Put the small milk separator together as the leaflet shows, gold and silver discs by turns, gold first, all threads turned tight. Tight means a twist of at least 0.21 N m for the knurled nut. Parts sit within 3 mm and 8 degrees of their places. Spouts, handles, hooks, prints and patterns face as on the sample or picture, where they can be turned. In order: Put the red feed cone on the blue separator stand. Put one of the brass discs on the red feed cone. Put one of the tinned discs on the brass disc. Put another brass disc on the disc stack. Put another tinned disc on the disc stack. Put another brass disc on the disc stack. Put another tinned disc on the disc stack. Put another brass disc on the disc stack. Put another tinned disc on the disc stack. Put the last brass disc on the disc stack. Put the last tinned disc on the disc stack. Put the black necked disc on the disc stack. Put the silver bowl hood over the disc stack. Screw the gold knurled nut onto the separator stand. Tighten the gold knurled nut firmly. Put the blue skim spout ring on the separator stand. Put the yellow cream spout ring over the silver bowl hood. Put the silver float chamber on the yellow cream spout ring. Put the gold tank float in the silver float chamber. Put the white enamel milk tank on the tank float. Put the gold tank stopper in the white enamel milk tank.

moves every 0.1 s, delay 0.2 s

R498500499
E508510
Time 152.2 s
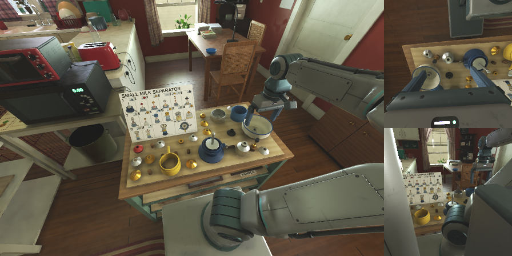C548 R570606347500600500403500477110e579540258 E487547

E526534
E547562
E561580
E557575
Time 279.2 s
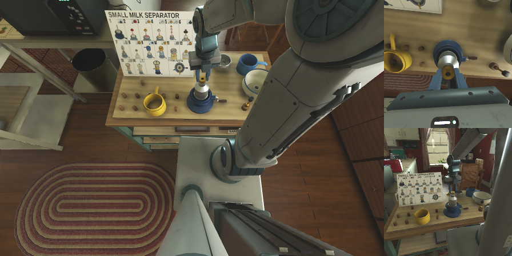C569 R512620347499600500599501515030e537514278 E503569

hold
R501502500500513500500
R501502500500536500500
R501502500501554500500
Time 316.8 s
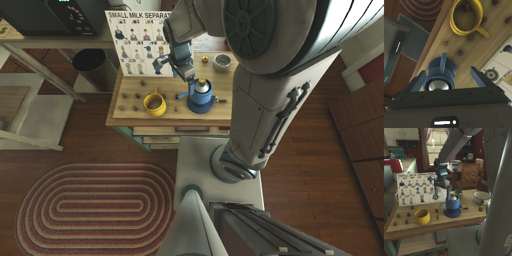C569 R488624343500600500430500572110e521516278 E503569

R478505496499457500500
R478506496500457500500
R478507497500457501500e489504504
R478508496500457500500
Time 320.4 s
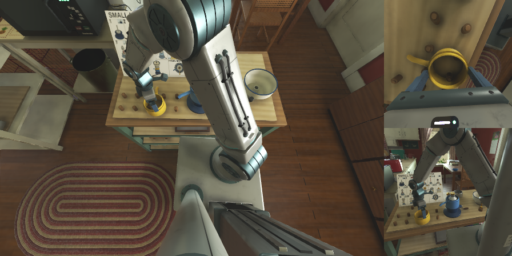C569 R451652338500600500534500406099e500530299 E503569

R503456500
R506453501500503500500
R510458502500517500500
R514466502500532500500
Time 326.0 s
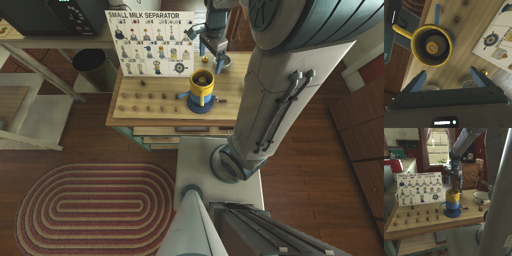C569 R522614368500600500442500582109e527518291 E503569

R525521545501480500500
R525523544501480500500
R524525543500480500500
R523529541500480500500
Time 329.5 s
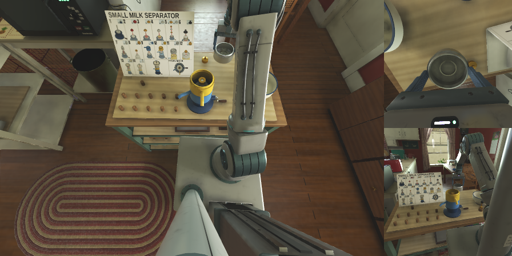C569 R542626404500600501401500514099e533536324 E503569

R481462465499493500500
R479467462500493500500
R478472459500493500500
R477475458499493500500
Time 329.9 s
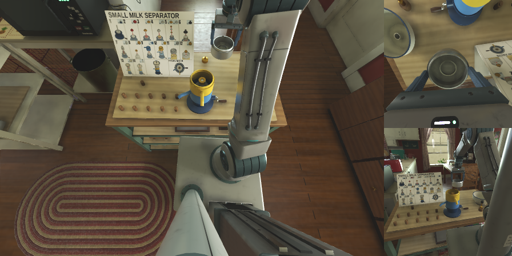C569 R535612392500600501400500505099e532525308 E503569

R476479457499493500500
R476482455500494500500
R475486454500494501500
R475490453499493501500
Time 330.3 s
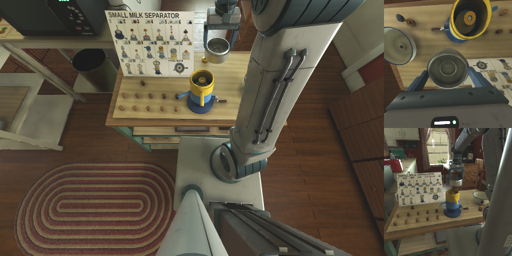C569 R524602371500600501400500495099e533517289 E503569

R475495453499493500500
R475499454500493500500
R480504463500496500500
R486508474
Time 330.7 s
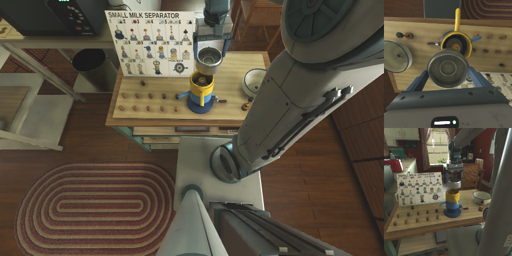C569 R515600354500600501401500486099e537513273 E503569

R493507488
hold
R500500500
hold
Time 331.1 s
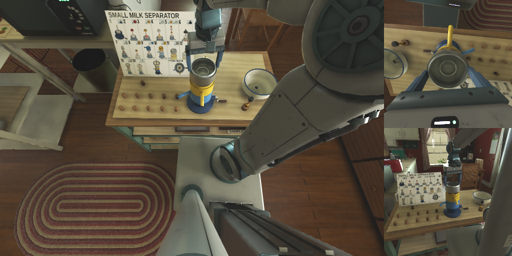C569 R511603347500600500401500485099e538513269 E503569

hold
R500505499
R501510499500499500500
R501511499
R500508500
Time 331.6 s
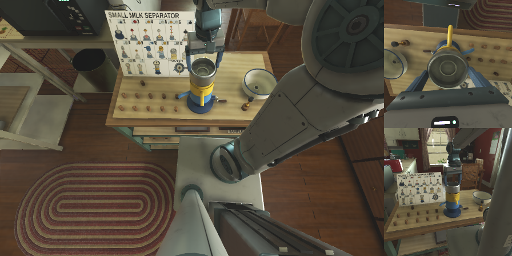C569 R511604347500600500401500485099e538513269 E503569

R500505500
R500503500
R500502500
R500501500500500500510
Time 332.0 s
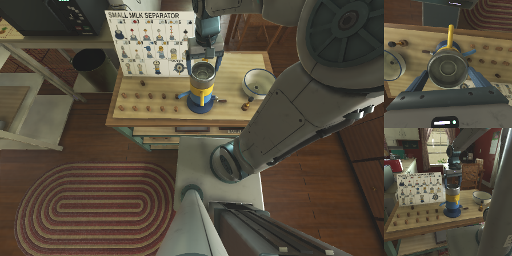C569 R511608347500600500401500484099e537513270 E503569

hold
hold
hold
hold
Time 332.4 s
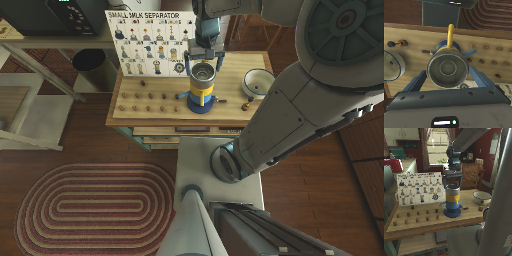C569 R511608347500600500401500484109e537513270 E503569

hold
R501485502
R502471507500499500500
R506471520500495500500
R510482534500490500500
R512497545499485500500
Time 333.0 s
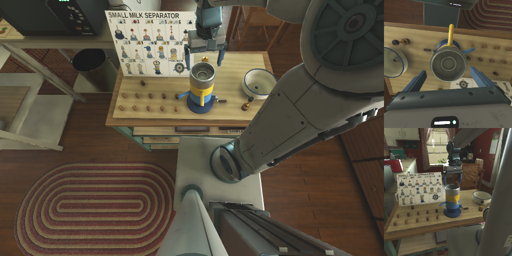C569 R512599351500600500402500481109e537513271 E503569

R513508547499481500500
R512516546500480500500
R512520545501480500500
R511523544501480500500e489515542
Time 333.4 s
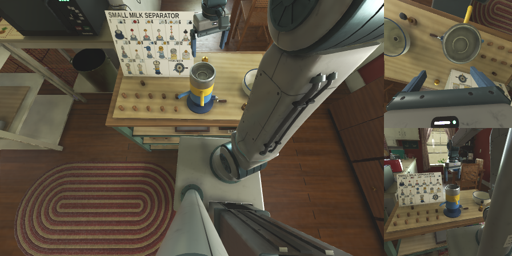C569 R517601369500600499410500457109e533516286 E503569

R510525543500480500500
R508527542500480500500
R508528541501480500460
R508530540501480500460
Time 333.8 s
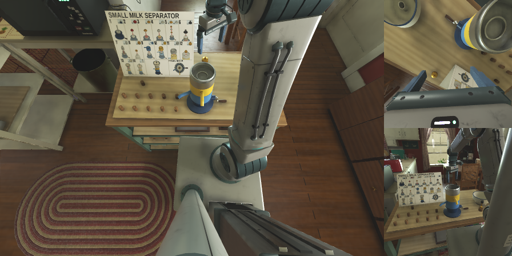C569 R522611387500600499426499433109e530524305 E503569

R506531538500480500460
R505533537500480500460
R503535536501480500462
R501537534501480500500
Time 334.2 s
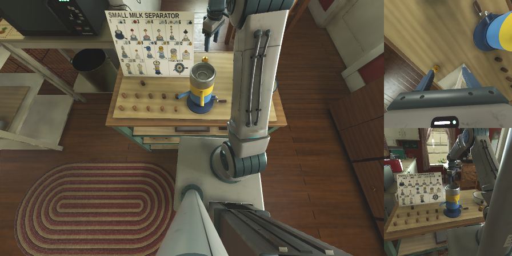C569 R524625403500600499448499415064e530535321 E503569

R500539532501481500500
R497541529500480500500
R494541524500481500500
R490538517501487500500
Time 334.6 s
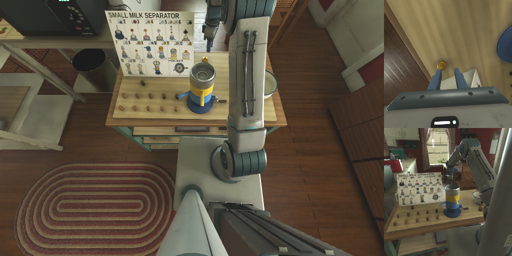C569 R524641417500600499474500403031e531549336 E503569

R490531510501494500500
R494517504
R498506501
hold
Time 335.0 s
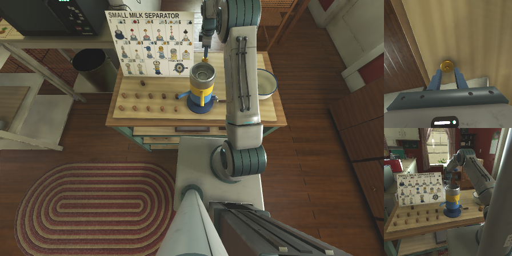C569 R521654422500600500487500401031e530558342 E503569

hold
hold
R501509501
R502517501
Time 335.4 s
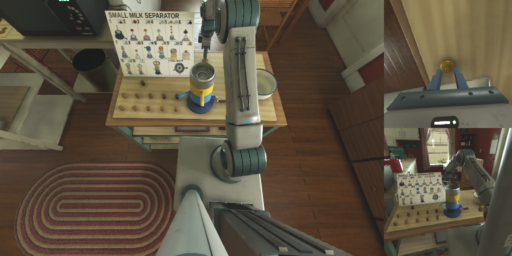C569 R521654422500600500486500401031e530558342 E503569

R501516501
R500506501
R500501500
hold
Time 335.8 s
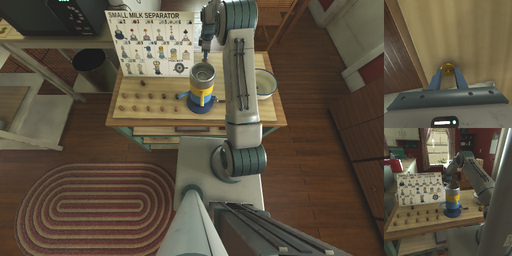C569 R521659422500600500486500401031e530561344 E503569

R501500500500500500477
hold
R500500500
hold
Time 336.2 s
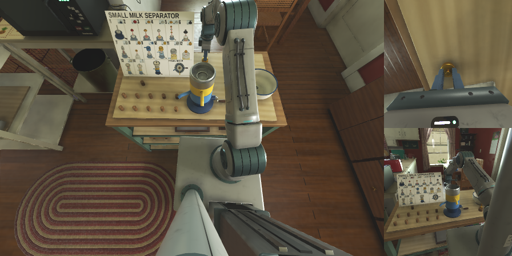C569 R521659422500600500486500401011e530561344 E503569

hold
R500500500500500500497
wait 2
R504487497
R507473493500501500500
R508459486500506500500
R507455479500513500500
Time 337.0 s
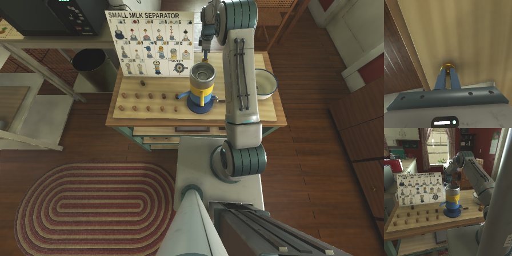C569 R522656421500600500486500401010e531557341 E503569

R504454473500518500500e496462469
R501456469500519500500e494463466
R498458467500520500500
R497459465499520500500
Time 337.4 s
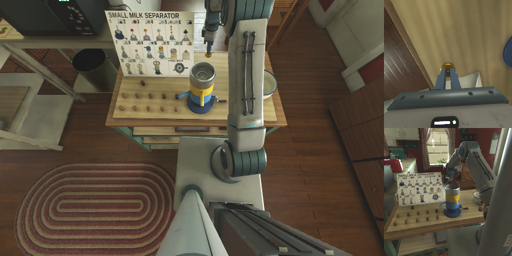C569 R524635411500600501465501407010e530542329 E503569

R496460463499520500500
R495462463500520500500
R493463462500520500500
R493464461499520500500
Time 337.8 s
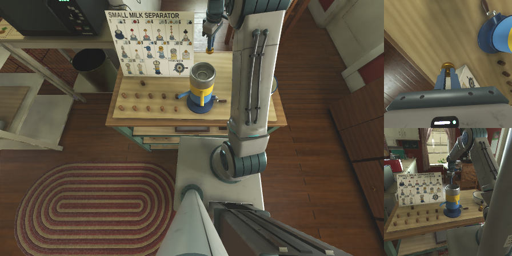C569 R523619396500600501439501421010e530529313 E503569

R492466460499520500500
R492467459500519500500
R491469458500519500500
R490471457500520500500
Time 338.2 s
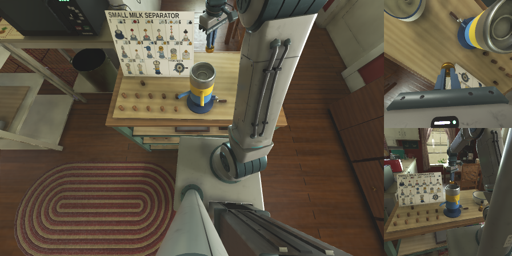C569 R520606381500600500421500439010e531519295 E503569

R489474456499520500500
R489478454499520500500
R489489454500519500500
R489500457500517500500
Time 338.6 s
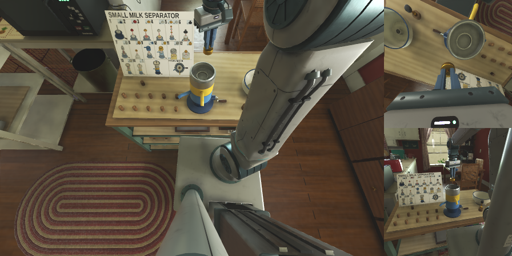C569 R515593361500600500406500467010e535514277 E503569

R491514470499511500500
R495522484499506500500
R498517495
hold
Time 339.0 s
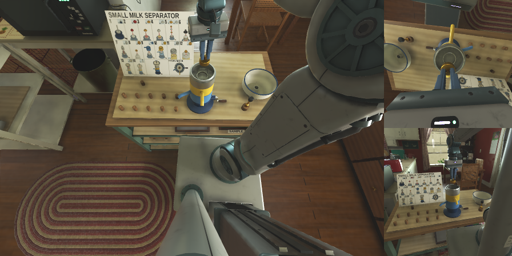C569 R512596348500600500401500483010e539513268 E503569

R500500500
hold
hold
hold
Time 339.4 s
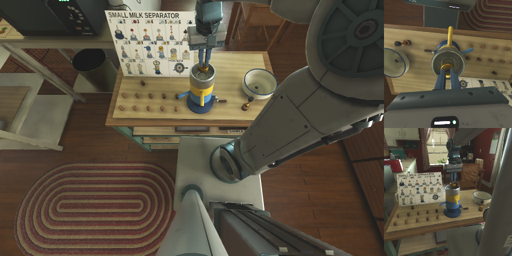C569 R511599347500600500401500484010e539513268 E503569

R500512499
R500523499
R500524499
R500518500
R500511500
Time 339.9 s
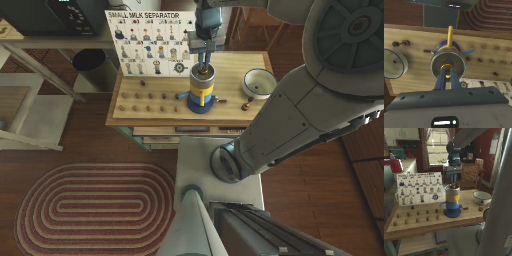C569 R511606347500600500401500484010e537513270 E503569

R500505500
hold
R500500500500500500513
R500500500
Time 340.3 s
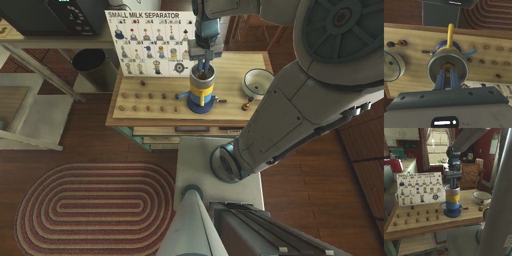C569 R511609347500600500401500484010e537513271 E503569

hold
hold
hold
hold
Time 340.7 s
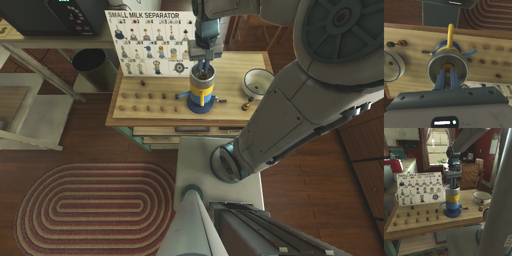C569 R511609347500600500401500484023e537513271 E503569

hold
hold
R501488500
R505476501
R520475505
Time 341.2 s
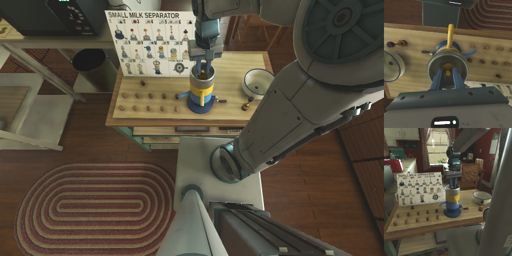C569 R512606347500600500401500484023e537513270 E503569

R536484508
R547496511
R550505511
R551512511
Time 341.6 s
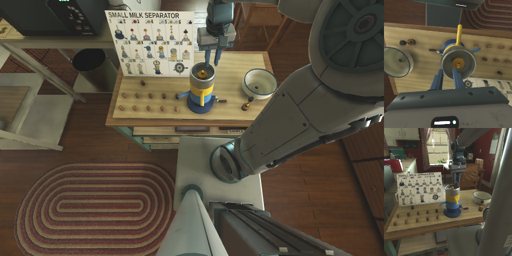C569 R524600350500600500401500484023e540513268 E503569

R551515512500500500500
R550517511
R549518511500500500524
R549521511
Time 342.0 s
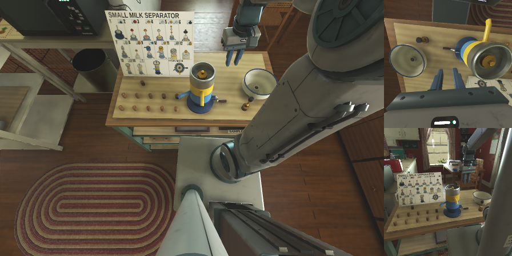C569 R545606355499600500401499484023e540513273 E503569

R549523511
R547524511
R546525510
R545528510e505511536
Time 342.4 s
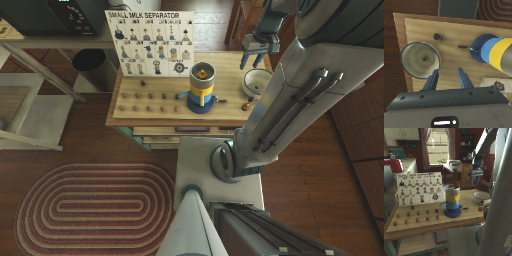C569 R566616359499600500401499484047e541515285 E503569

R543530510
R540533510
R536536508
R525534505
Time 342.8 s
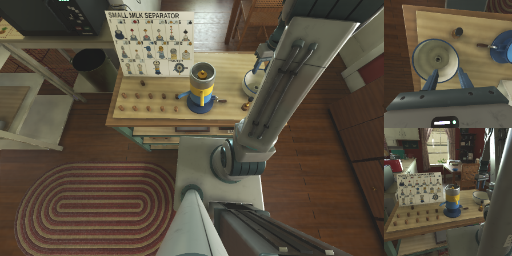C569 R584628363500600500401500484047e545521301 E503569

R514528503
R505515501
R502505501
R500500500
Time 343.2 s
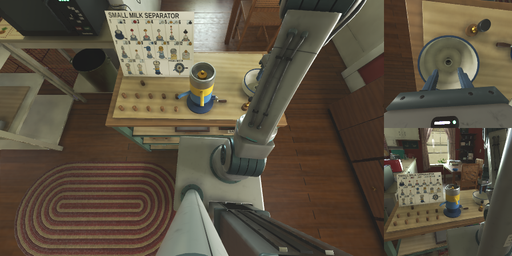C569 R591640365500600500401500484047e549526310 E503569

hold
hold
R499512499
R497525498
R498534499
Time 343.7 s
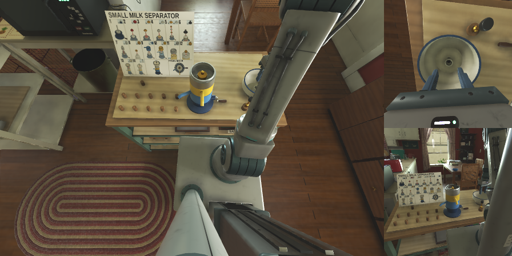C569 R591641365500600500401500484047e550527311 E503569

R499534500
R500532500
R499526500
R500516500
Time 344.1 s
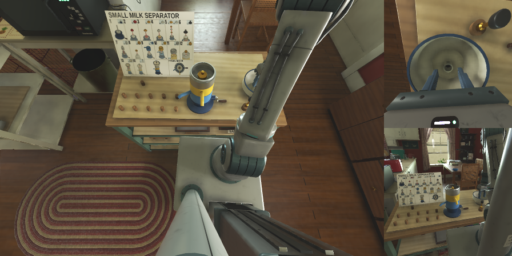C569 R591656365500600500401500484047e552532318 E503569

R500507500
hold
hold
R500500500500500500469
